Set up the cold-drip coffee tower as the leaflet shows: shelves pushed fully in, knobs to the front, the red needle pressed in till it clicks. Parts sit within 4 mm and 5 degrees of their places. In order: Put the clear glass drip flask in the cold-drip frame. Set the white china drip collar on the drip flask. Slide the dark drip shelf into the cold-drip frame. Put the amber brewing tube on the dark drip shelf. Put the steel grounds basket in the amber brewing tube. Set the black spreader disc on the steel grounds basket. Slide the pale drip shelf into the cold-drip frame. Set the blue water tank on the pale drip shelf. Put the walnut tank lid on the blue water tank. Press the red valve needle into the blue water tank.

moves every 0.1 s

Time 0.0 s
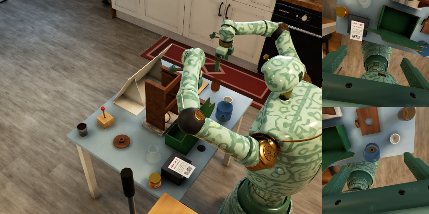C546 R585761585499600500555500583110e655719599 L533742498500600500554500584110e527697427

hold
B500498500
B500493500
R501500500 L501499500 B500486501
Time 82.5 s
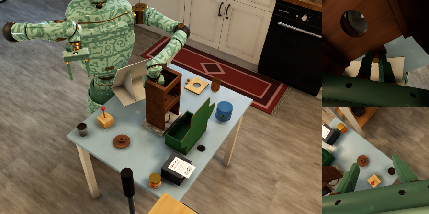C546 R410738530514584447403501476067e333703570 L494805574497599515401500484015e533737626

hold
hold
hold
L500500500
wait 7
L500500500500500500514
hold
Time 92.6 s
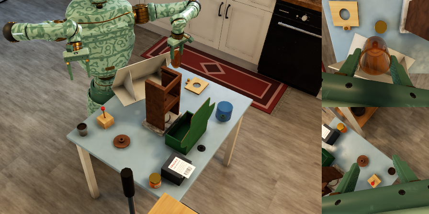C546 R411738530513584447403500476067e333703570 L524774618501600500426501432057e553732685

L450500473500494501500
L453500470500494501500
L455499466500494501500
L458499462500494501500
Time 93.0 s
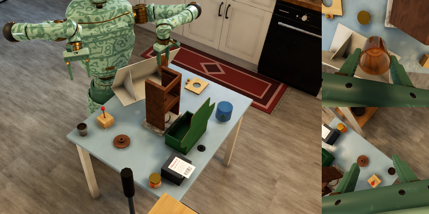C546 R411738530513584447403500476067e333702570 L506774605501600501433501426057e551726663

L462500459499494501500
L467500456499494501500
L472501453499495501500
L482504452499495501500
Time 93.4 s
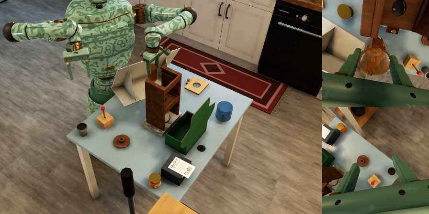C546 R411738530513584447403500476067e333702570 L493774586500600501439501421057e542722642

L494508453499496501500
L509511460
L521513468499499500500
L528514475
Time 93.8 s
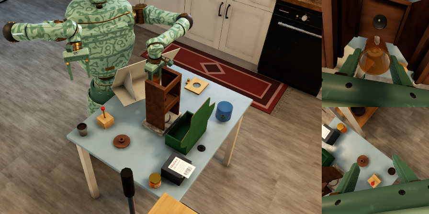C546 R411738530514584447403500476067e333703570 L498779570500600501441501419057e536725631

L529515478
L524512482
L517509487
L509504494
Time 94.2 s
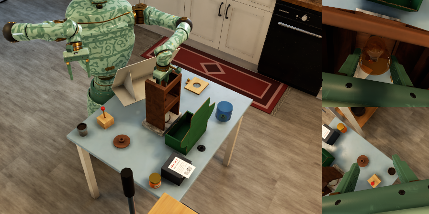C546 R411738530514584447403501476067e333703570 L507784564500600501441500419057e536730630

hold
L500500500
hold
hold
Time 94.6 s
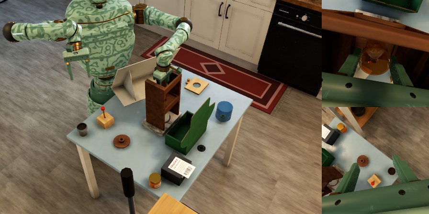C546 R411738530514584447403501476067e333703570 L507784563500600500441500419057e536730629

L500501501
L500504501500499500500
L500505500
L499505500
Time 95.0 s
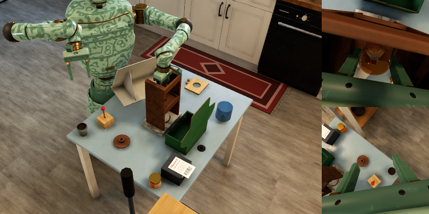C546 R411738530514584447403501476067e333703570 L508786563500600500442500418057e536731629

L499505500
L499505501
L500505501
L500505500
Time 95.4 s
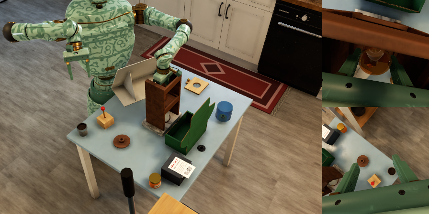C546 R411738530514584447403501476067e333703570 L507788563500600500442500418057e536733629

L500505500
L500505501
L500505501
L500505501
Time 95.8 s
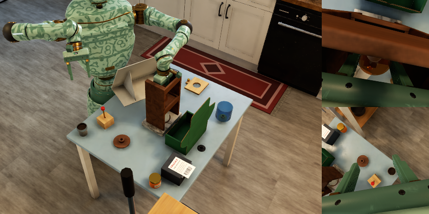C546 R411738530514584447403501476067e333703570 L508791563500600500442500418057e536734629

L500504500
L499504500
hold
L500501501
